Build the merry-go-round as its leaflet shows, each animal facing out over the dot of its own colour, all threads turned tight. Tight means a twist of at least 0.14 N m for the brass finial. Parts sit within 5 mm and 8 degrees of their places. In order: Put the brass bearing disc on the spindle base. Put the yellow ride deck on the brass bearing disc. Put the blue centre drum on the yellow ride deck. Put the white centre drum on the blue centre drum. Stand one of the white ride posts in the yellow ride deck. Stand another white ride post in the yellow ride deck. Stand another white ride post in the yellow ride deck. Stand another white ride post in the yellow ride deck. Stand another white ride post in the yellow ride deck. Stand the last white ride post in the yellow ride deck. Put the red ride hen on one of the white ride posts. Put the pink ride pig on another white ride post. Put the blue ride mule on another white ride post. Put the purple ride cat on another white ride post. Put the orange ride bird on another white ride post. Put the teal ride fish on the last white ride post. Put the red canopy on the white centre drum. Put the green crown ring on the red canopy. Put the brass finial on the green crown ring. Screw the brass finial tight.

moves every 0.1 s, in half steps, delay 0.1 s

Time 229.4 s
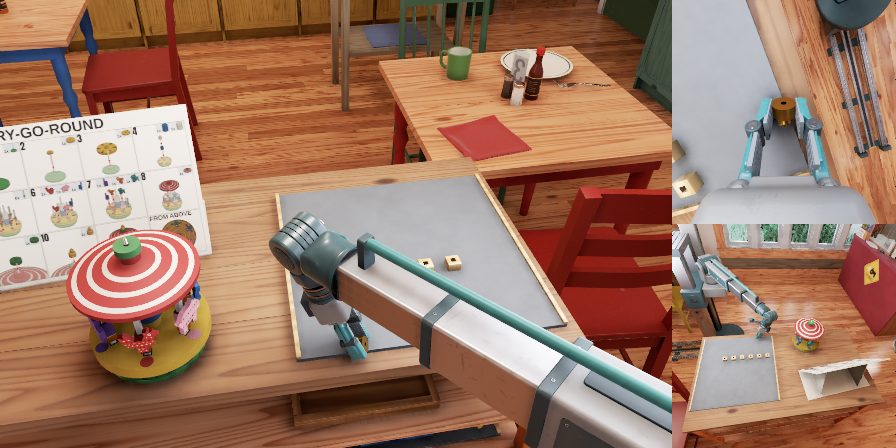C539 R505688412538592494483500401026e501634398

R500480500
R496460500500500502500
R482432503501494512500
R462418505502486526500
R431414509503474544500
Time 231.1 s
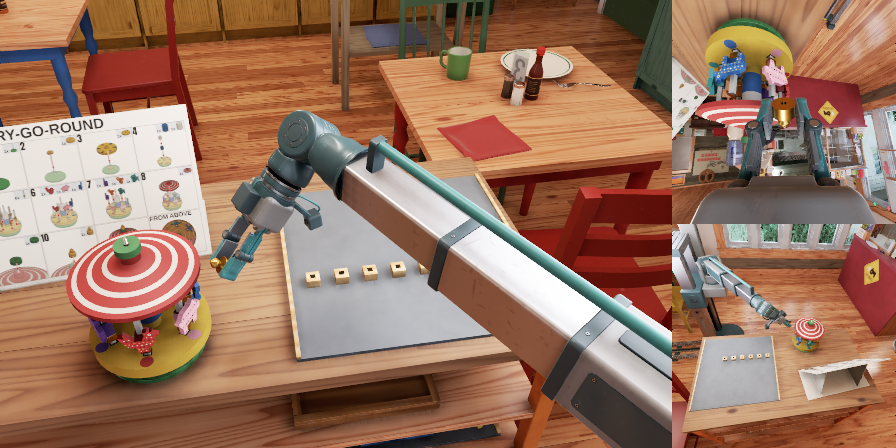C539 R452645417440571464551499414026e503607419

R385420510450454561500
R389422512446456556500
R395430510446458550500
R409456509451464543500
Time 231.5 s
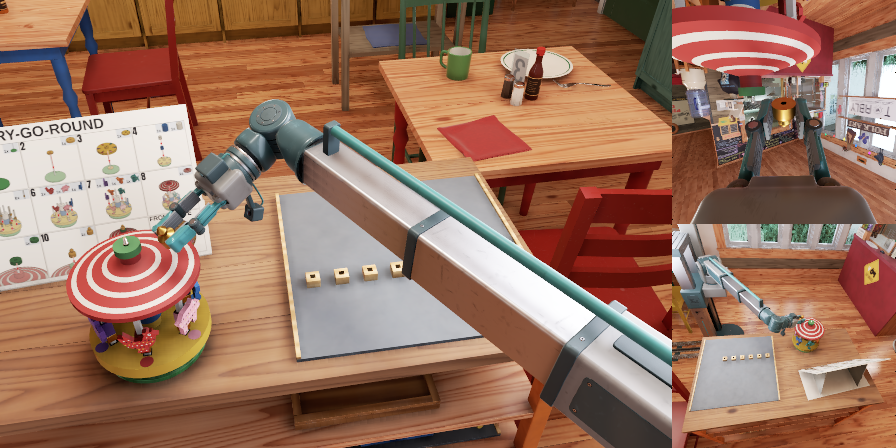C539 R433631419434535434571500429026e487613437

R427486509458470533500
R453516507470480522500
R476528502
R492524499
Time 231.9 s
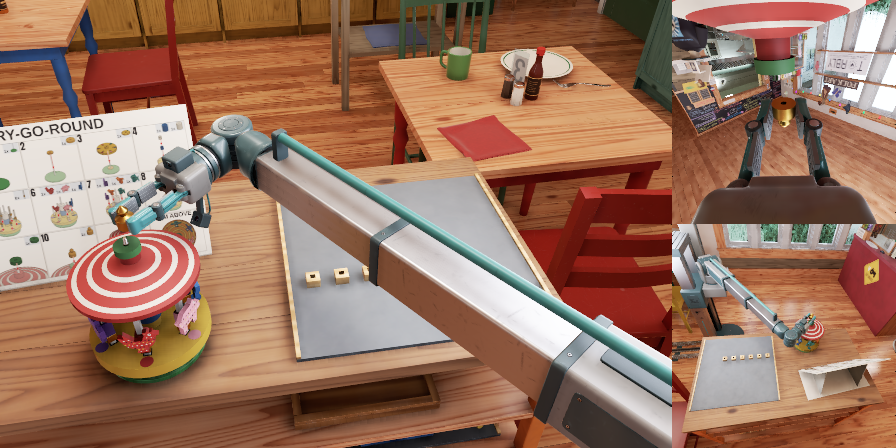C539 R420627420444503417583500444026e469625449

hold
R500504500
hold
hold
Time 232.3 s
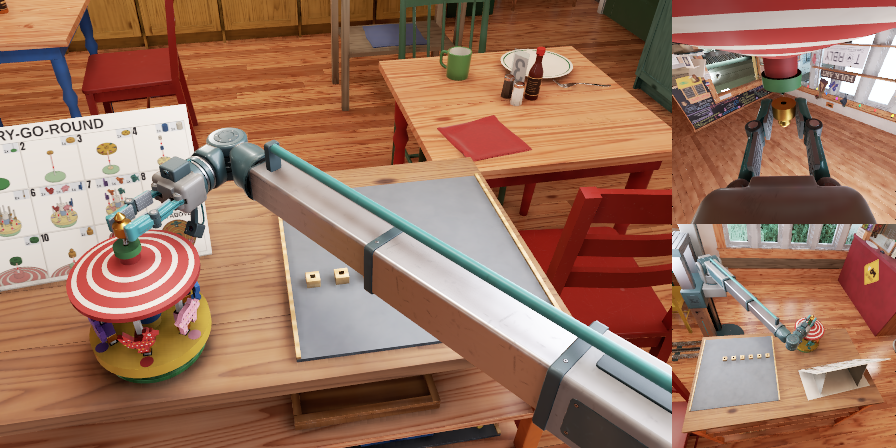C539 R419630420445500417583500445026e467629449

hold
R498502500
R498506498
R496510496
R498514496
R498514498
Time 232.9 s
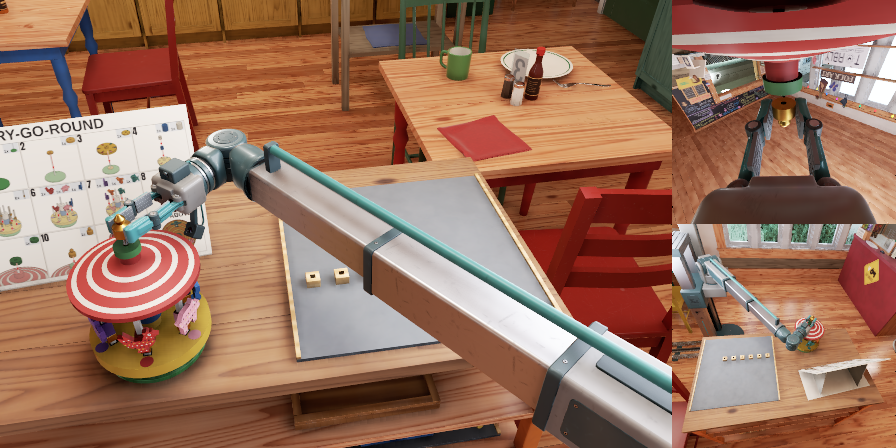C539 R419631420445500417583500445026e467630449

R500516500
R500516500
R500516500
R500512500
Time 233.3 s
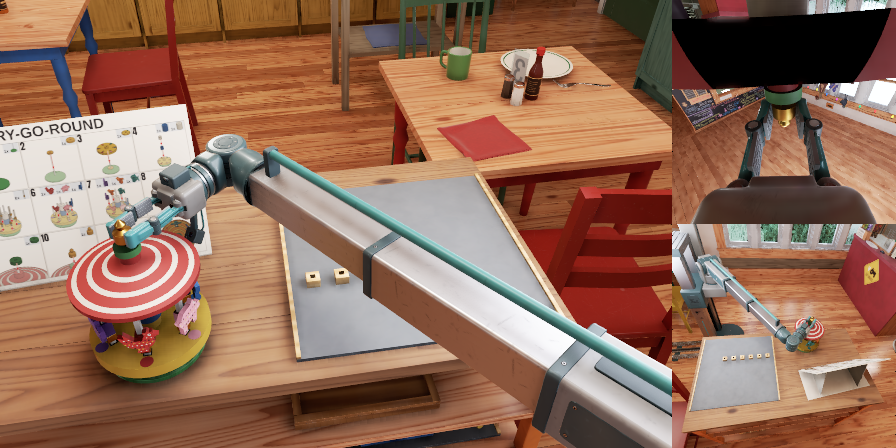C539 R419633420445500417583500445026e467632449

hold
R500500500500500500500
hold
hold
hold
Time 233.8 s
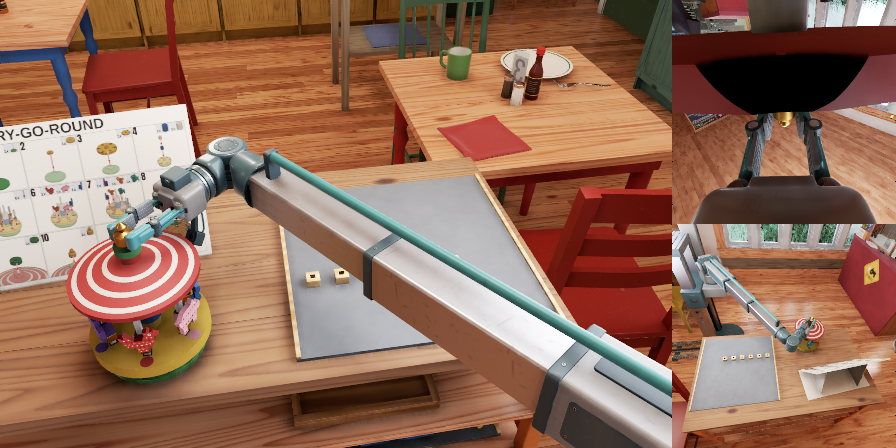C539 R419634420445500417583500445026e467633449

hold
hold
R500500500500500500514
hold
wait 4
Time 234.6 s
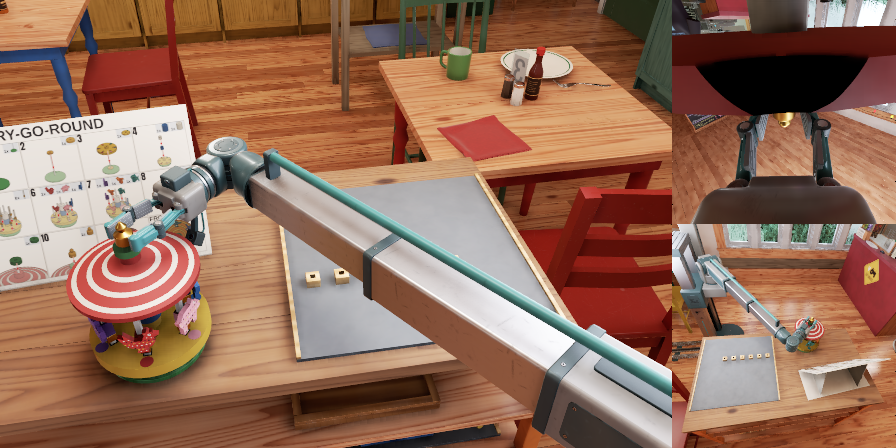C539 R419634420445500417583500445040e467633449

hold
R498498498519498487500
R498492498550498468500
R498486496580500448500
R498484498597500439500
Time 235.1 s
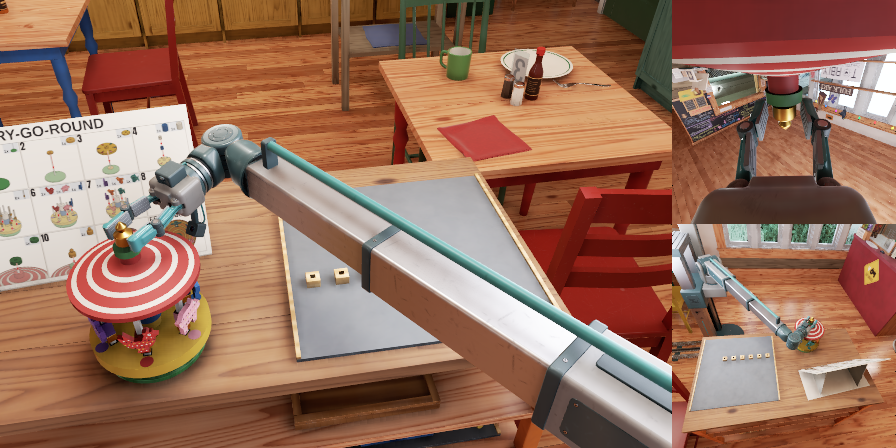C539 R418634419446517417584500446040e466627448

R500488498601500435500
R498492500603500433500
R498498498603502433500
R498500498605500433500
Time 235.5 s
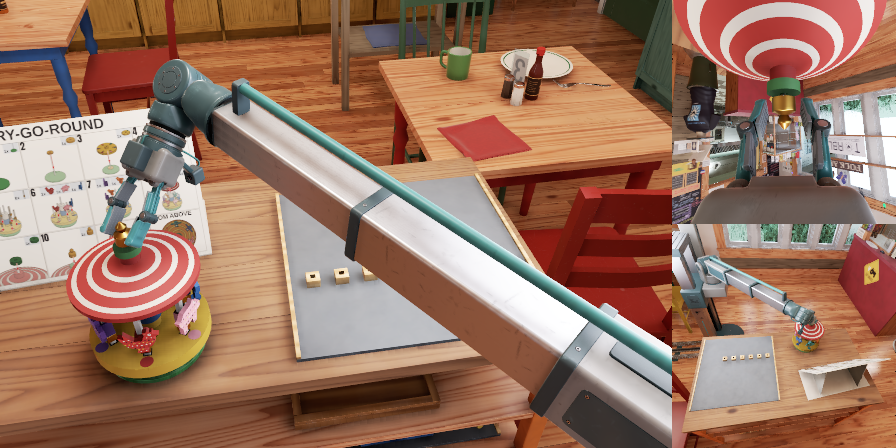C539 R418632419464574444584500446040e459596437

R498502498598490443500
R498502498586476452500
R498502500564448471500
R500502500537418485500
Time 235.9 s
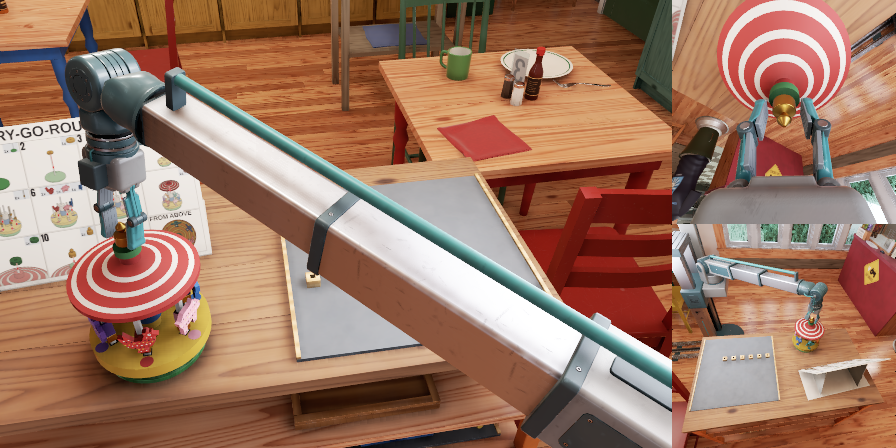C539 R418632419494599490587501451040e443581413

R500502500516394495500
R500502500504382498500
R498502498502380500500
R498500498500378500500
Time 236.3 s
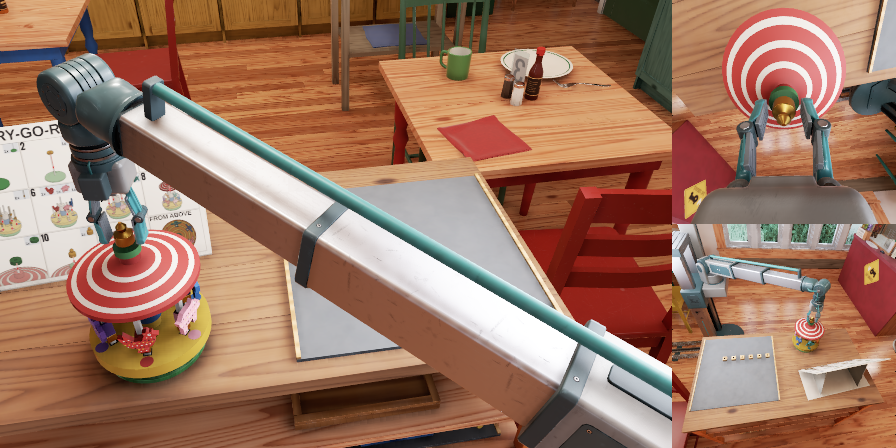C539 R418632419500600500600500507040e438580405

R500500498500378500500
R500500500500378500500
R500500500500378500500
R500500500500378500500
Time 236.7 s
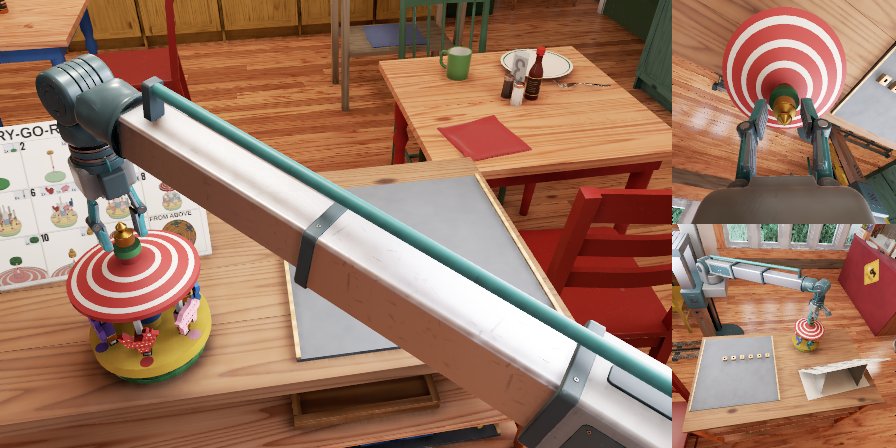C539 R418632418500600500573500568040e438580405

R500500500500378500500
R500500500500380500500
R500500500500380500500
R500500500500378500500
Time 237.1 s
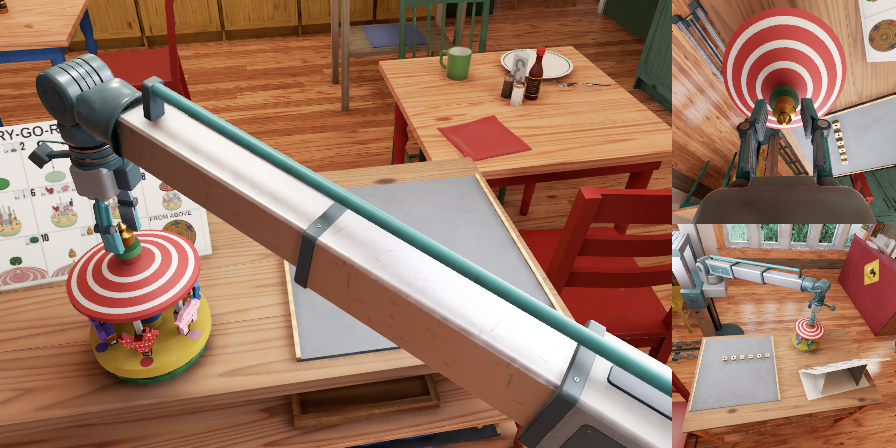C539 R418632418500600500513500599040e438580405

R500500500502378500500
R500500500502378500500
R500500500502378500500
R500500500500378500500
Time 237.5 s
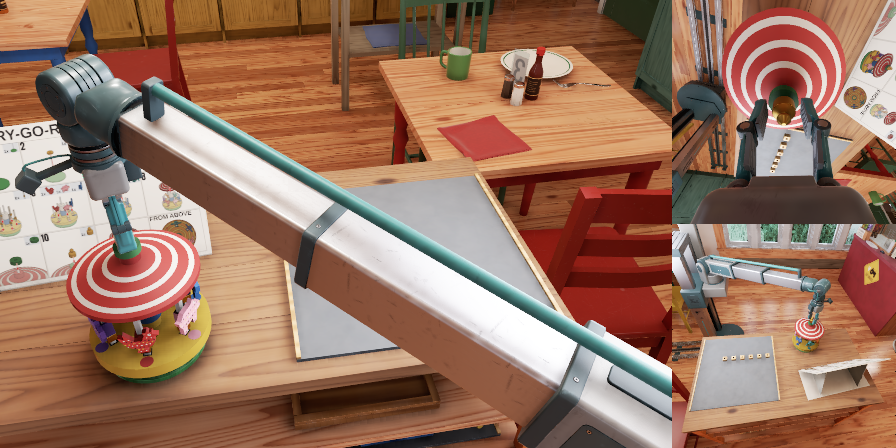C539 R418632418500600500447500585040e438580405

R500500500500378500500
R500500500500378500500
R500500500500378500500
R500500500500378500500
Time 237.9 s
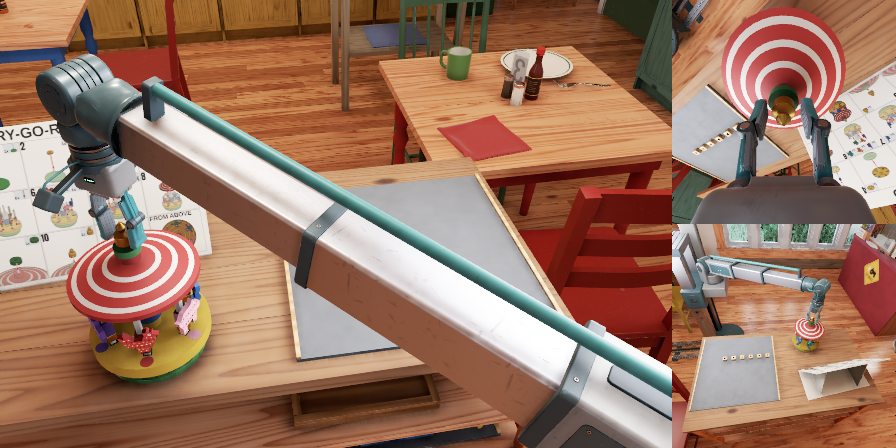C539 R418632418500600500405500532040e438580405

R500500500500378500500
R500500500500380500500
R500500500500390500500
R500500500500410500500
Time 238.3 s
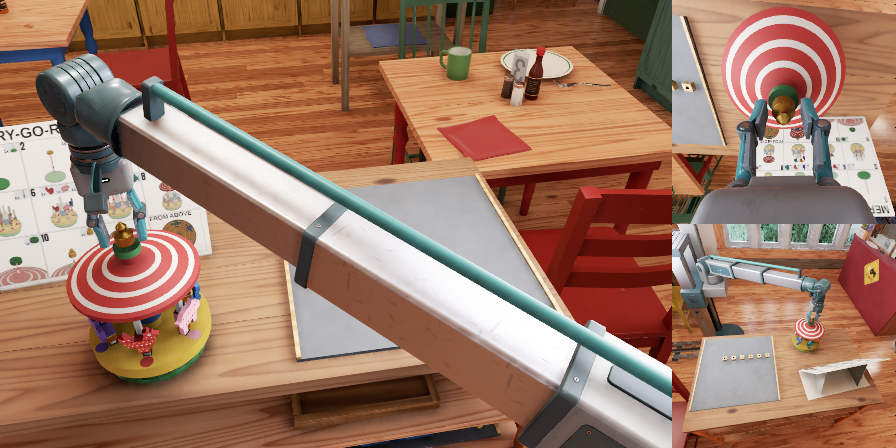C539 R418632418500600500406500465040e438580405

R500500500500438500500
R500500500500466500476
hold
hold
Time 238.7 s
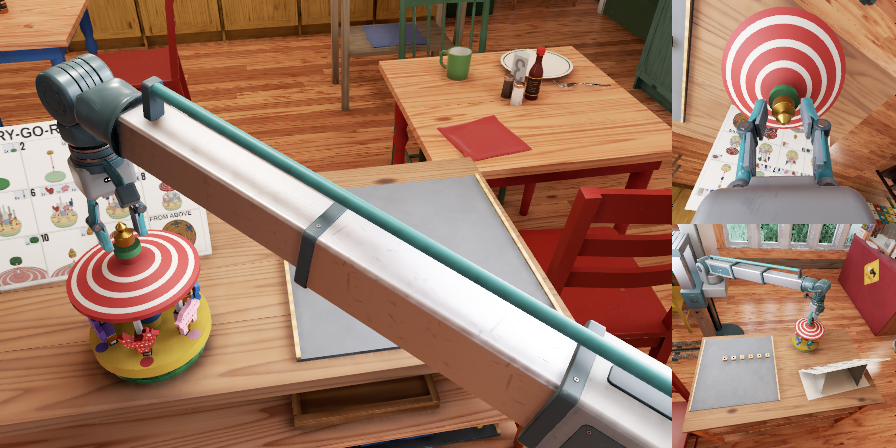C539 R418632418500600500424500435040e438580405

hold
hold
hold
hold
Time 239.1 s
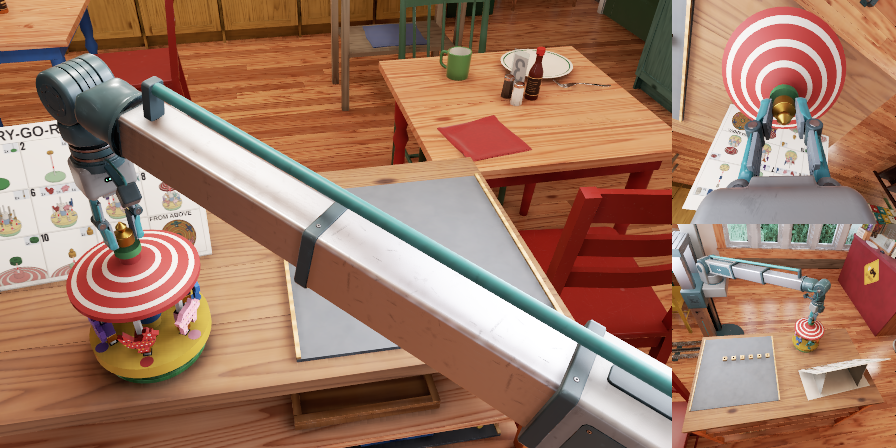C539 R418632419500600500424500435027e438580405

hold
R500500500500546500500
R500502500500592500500
R500502500500630500500
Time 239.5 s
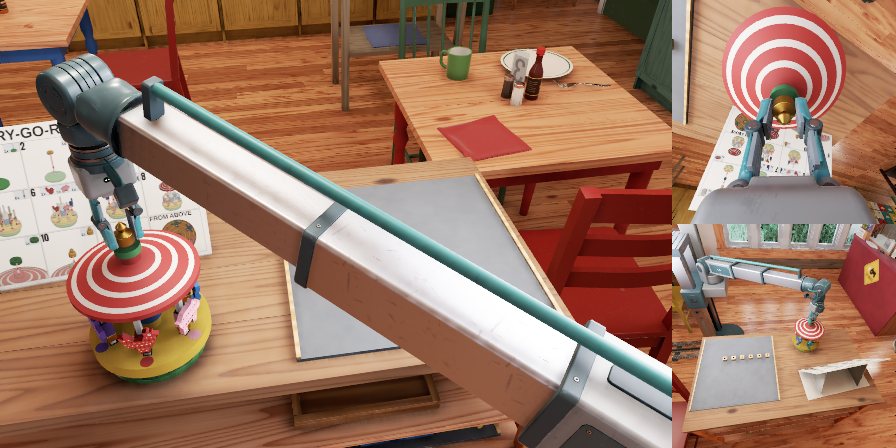C539 R418632419500600500418500443027e438580405

R500502500500642500500
R500502500500646500500
R500502498500646500500
R498502498500646500500
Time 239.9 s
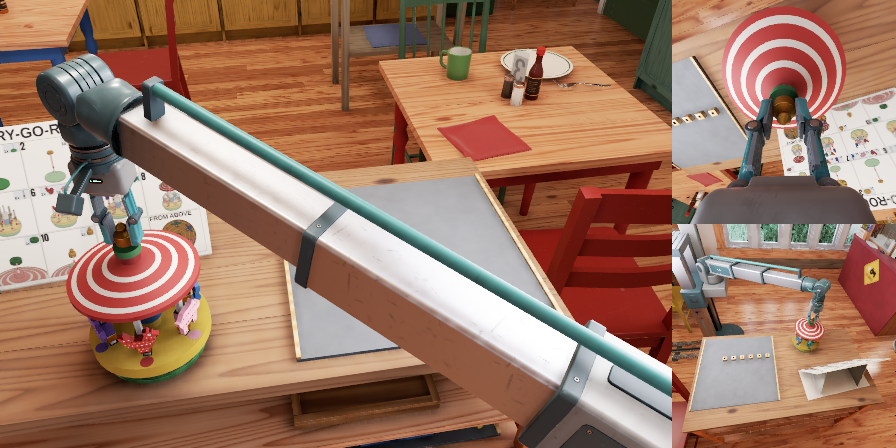C539 R418632419500600500402500518027e438580405

R498502500500646500500
R498502500500646500500
R498502500500646500500
R498502500500648500500
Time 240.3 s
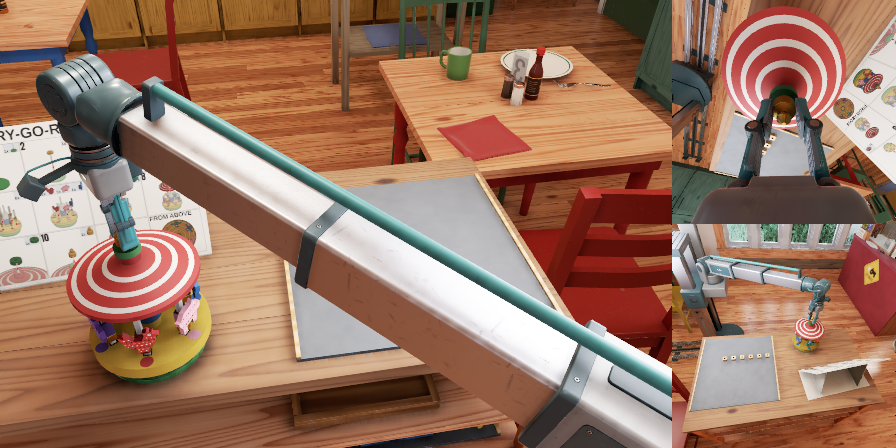C539 R418632418500600500446500584027e438580405

R498502500500648500500
R498502500500648500500
R498502500500646500500
R498502500500646500500
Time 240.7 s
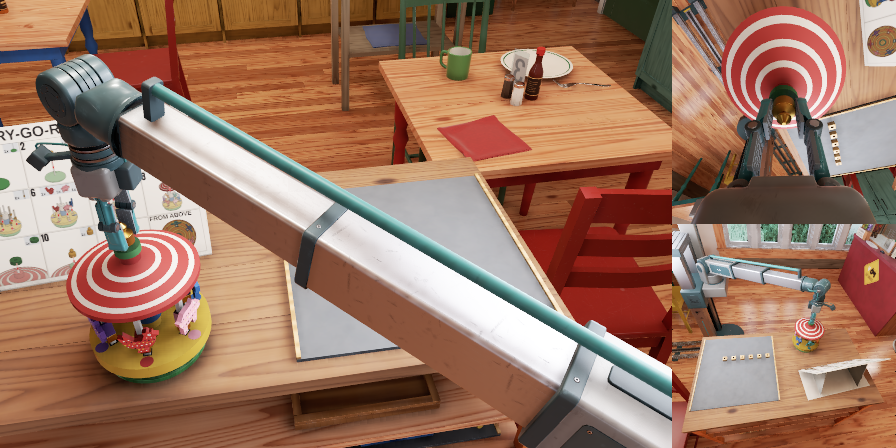C539 R418632418500600500526500596027e438581405

R498502500500646500500
R498502500500646500500
R498502500500646500500
R498502500500646500500
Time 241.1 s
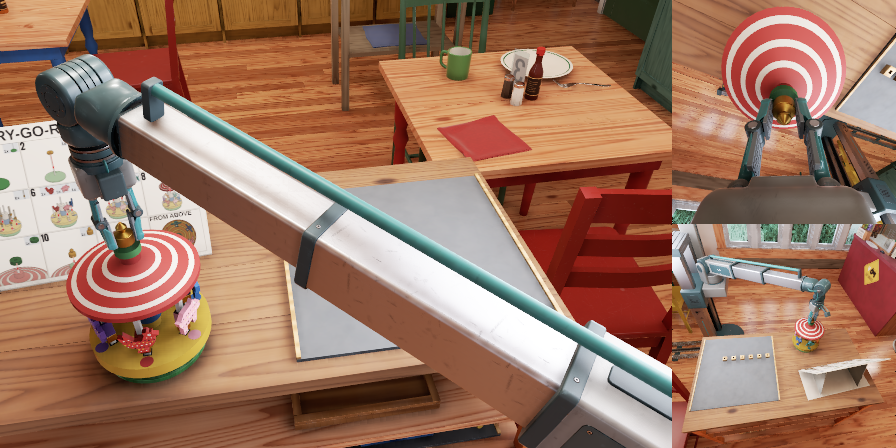C539 R418632418500600500588500547027e438581405

R498502500500648500500
R500502500500648500500
R500502500500648500500
R500502500500646500500
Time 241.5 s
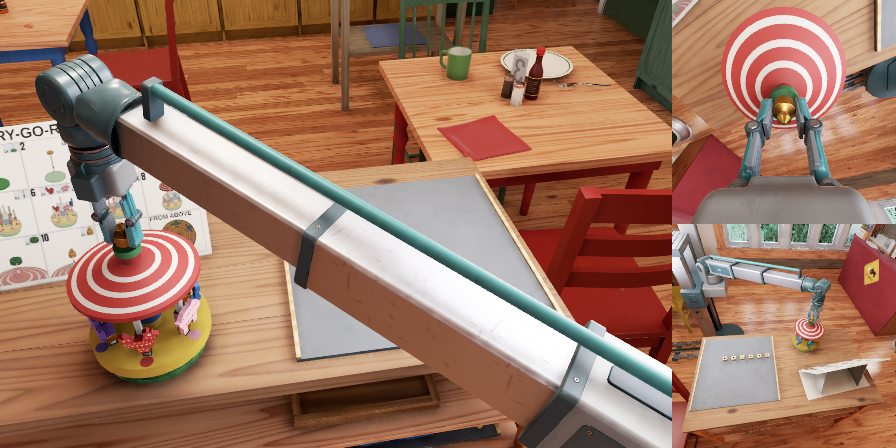C539 R418632418500600500594500466027e438581405

R500502500500646500500
R500502500500646500500
R500502500500646500500
R500502500500648500500
